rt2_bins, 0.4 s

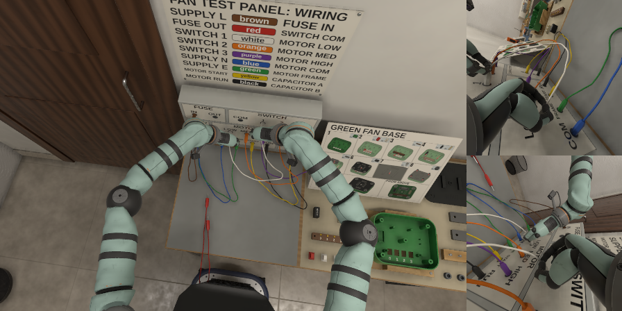R 659 -40 230, 50 0 -87, 0 100 0, 0, tips 15 33 90, 16 43 91, 6 37 54. L 659 67 125, 38 0 -92, 0 100 0, 0, tips 16 -36 89, 16 -41 90, 5 -37 53. Base. Camera 223 -11 1146, 35 5 -93, 14 -99 0

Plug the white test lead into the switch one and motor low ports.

0 120 129 130 128 128 128 230 125 104 139 124 152 140 128 128 132 122 126 129 128 128 128 229 124 151 139 123 103 139 128 128 132 129 128 128
